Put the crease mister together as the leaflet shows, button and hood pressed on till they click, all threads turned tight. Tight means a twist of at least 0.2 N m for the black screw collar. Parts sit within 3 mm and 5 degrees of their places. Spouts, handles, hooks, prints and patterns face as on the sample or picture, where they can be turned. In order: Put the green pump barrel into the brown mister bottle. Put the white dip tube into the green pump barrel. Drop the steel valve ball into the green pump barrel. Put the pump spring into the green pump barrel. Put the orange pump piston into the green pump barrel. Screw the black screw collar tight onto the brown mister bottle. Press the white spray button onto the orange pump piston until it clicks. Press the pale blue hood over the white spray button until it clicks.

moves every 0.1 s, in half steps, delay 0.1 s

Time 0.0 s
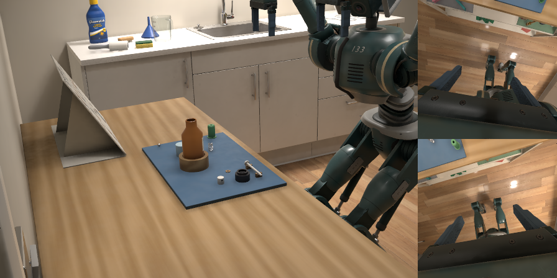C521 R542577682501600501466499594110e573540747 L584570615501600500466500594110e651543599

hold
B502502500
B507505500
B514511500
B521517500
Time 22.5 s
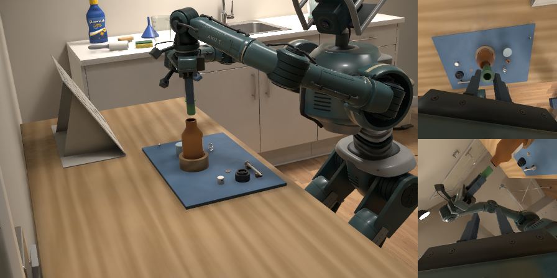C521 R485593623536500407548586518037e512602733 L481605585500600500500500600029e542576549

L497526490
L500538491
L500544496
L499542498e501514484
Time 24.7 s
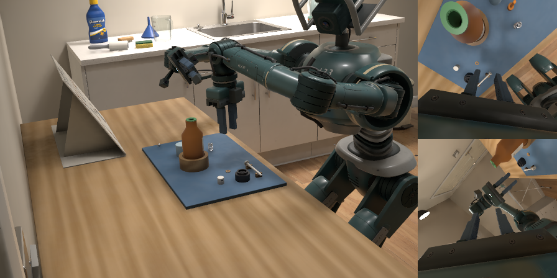C521 R485593623536500407548586518037e512602733 L508628581503600496572501569033e553585525

L546570493496560497500
L531556496497542499500
L514532497497522499500
L504512500
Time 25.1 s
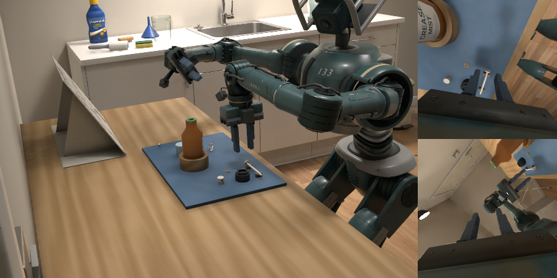C521 R485593623536500407548586518037e512602733 L517641579502600493593500536033e555593520

L500500500500500500500
hold
L500502500
L500512500
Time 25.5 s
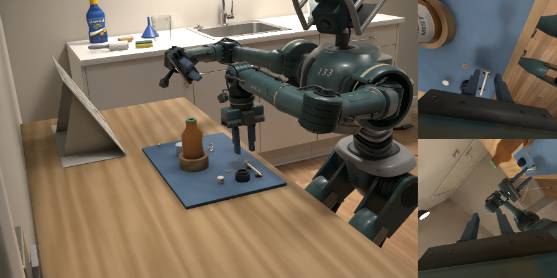C521 R485593623536500407548586518037e512602733 L517642579502600493593500535033e556594519

L502526499499500498490e501506497
L503536496499502498500
L503538496
L503530496
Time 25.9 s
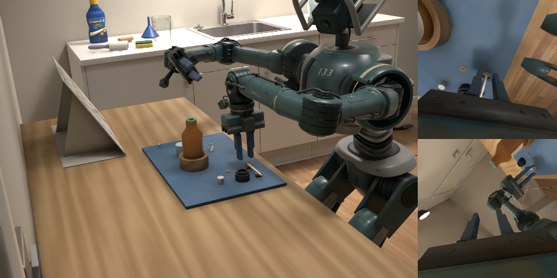C521 R485593623536500407548586518037e512602733 L517648579503600492594500535023e556597519

L501520497
L502510499
hold
L500500500
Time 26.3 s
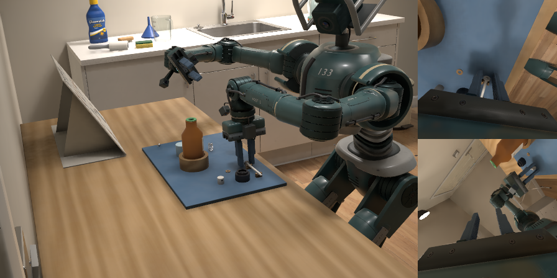C521 R485593623536500407548586518037e512602733 L518651579503600492594500535023e556598518

L498500501500500500486
hold
L500500500
hold
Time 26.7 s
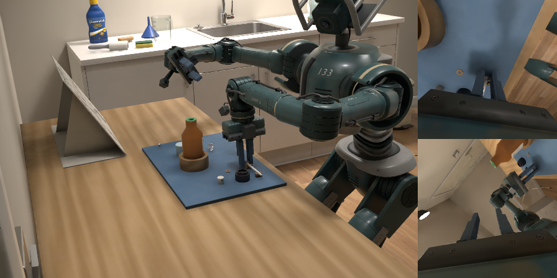C521 R485593623536500407548586518037e512602733 L518651579503600492594500535014e556598518

hold
hold
L498486501503498501500
L496470502509494505500
L491448504523482511500
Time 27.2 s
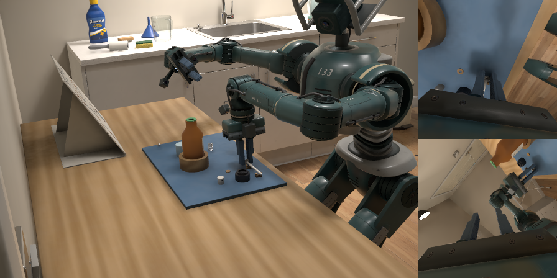C521 R485593623536500407548586518037e512602733 L517648579502600495593500536013e557597518

L485432510538472519500
L475420512550462529500
L466414512555458536500e569502453
L459410511556456542500
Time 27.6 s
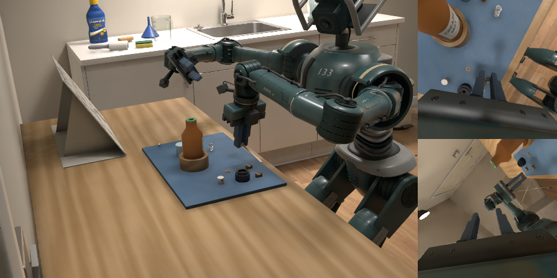C521 R485593623536500407548586518037e512602733 L512632581481595525581501559013e568597509

L455408508552454548500
L452410506547454551500
L447410501544454554500
L445410500540454559500
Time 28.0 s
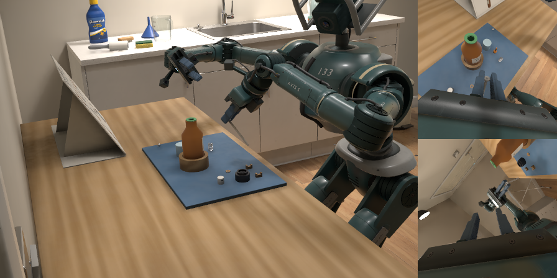C521 R485593623536500407548586518037e512602733 L504616583444572541560501580013e578599504

L444412498534454561500
L443416497525456561500
L445420496521458561500
L451434495515466550500
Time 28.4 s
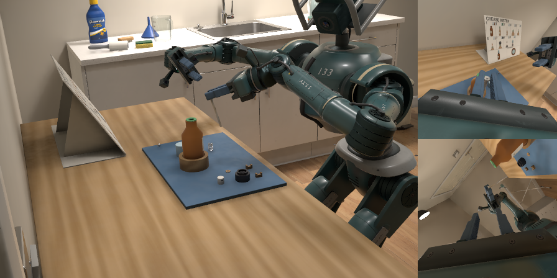C521 R485593623536500407548586518037e512602733 L491596583407525527528501596013e576603504

L460452495511476537500
L473476495505486520500
L489492496502494508500
hold
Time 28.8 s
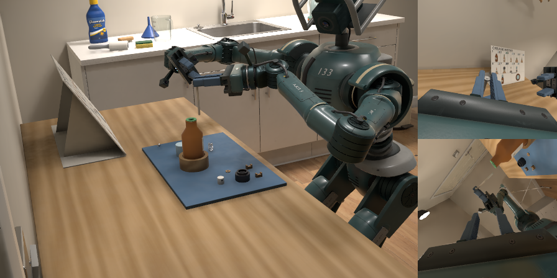C521 R485593623536500407548586518037e512602733 L485589582402507517517499599013e570607507

L500500500
hold
L489502505
L480506510498500501500
L475512512
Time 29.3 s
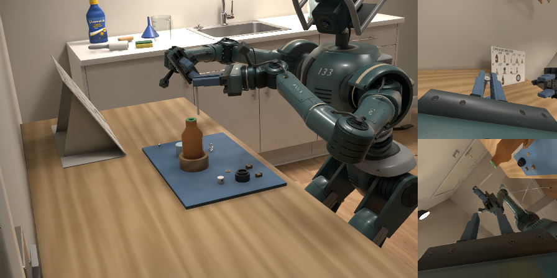C521 R485593623536500407548586518037e512602733 L484589583402507517517499599013e568608508

L477518511499500503500
L486528507
L494536501e501518502
L500542500
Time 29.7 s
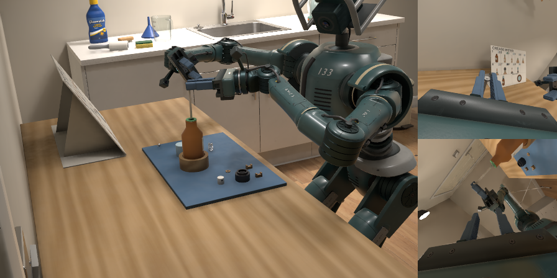C521 R485593623536500407548586518037e512602733 L480593585402505517517500599013e566610510

L500540500
L500536500
L500528500
L502526499
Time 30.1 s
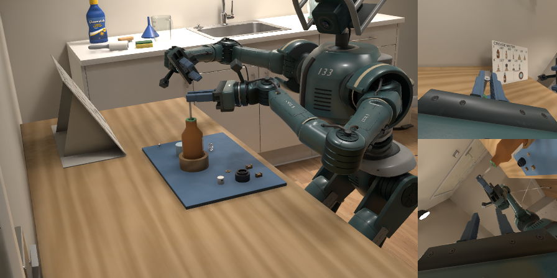C521 R485593623536500407548586518037e512602733 L480602585402505517517500599013e567616510

L500526500
L499532498
L497542499
L497546499e506516499
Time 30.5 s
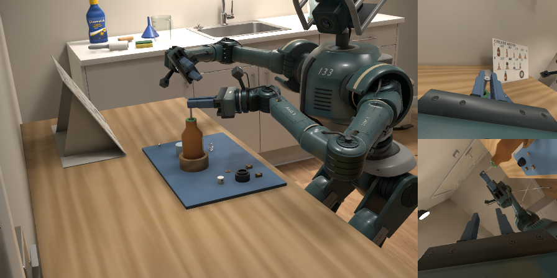C521 R485593623536500407548586518037e512602733 L480606585402504517517500599013e568620510

L499546498e508514498
L499542498e505514502
L499536498e503516505
L499528498e504512500
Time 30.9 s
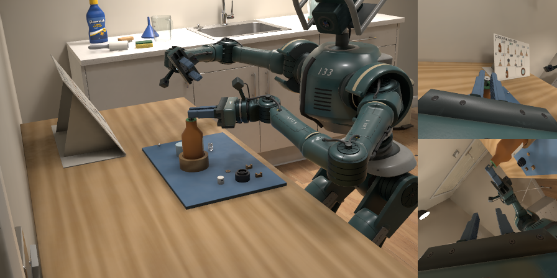C521 R485593623536500407548586518037e512602733 L480613585402504517517500598013e569623510

Le501504502
hold
L499514498499498494500
hold
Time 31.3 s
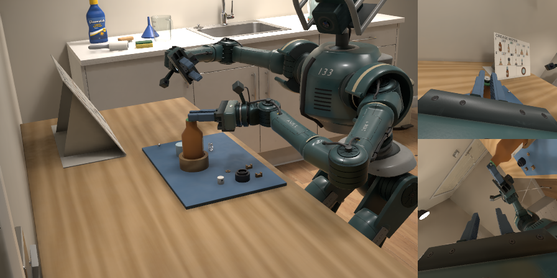C521 R485593623536500407548586518037e512602733 L480614585402503517517500598013e570624510

hold
L499506498
L499500498499500494510
L499498498500500496509
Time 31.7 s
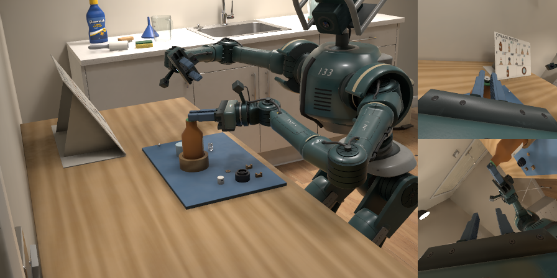C521 R485593623536500407548586518037e512602733 L480614585402504517517500599014e569624510

hold
hold
hold
hold
R488524499513494505491 L514496497
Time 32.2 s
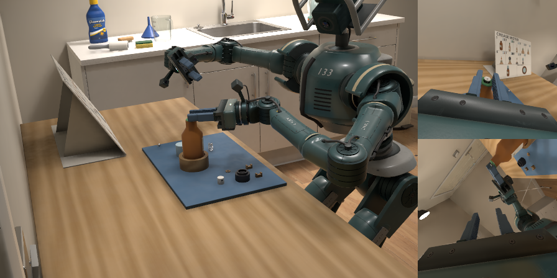C521 R485593623536500407548586518037e512602733 L480613584402506517517500599022e569623509

R474548497528486513500 L530488492499500498500
R464568495544476521500 L546474480498500492500
R459578498554470529500 L554462469497500486500
R456580501560466537500e455450406 L553448459496500473500
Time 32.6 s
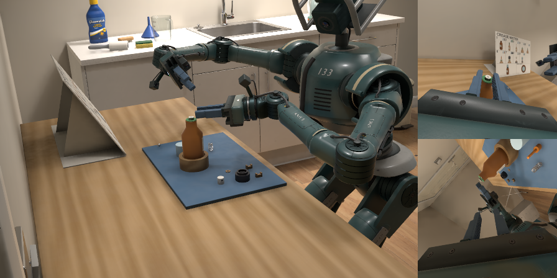C521 R478606622548531418530582548028e504597722 L488609581402511517517500599022e575617505

R455578504561464544500e462446398 L549440450495500462500
R452576507559464549500 L545432445495500458500
R448576507556464551500 L540432445495500458500
R445572506553464554500 L537432444494502456500
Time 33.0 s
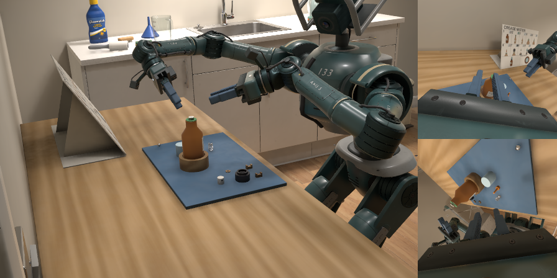C521 R468621624547575453490557581028e497588701 L497595569409539514516501599022e585599501

R442570504548464559500 L535432443494502456500
R440568505543464561500e500472440 L536432445494502456500
R442566504539466561500e504476458 L535434448495502458500
R457558503529472550500e503486479 L529444455496502469500
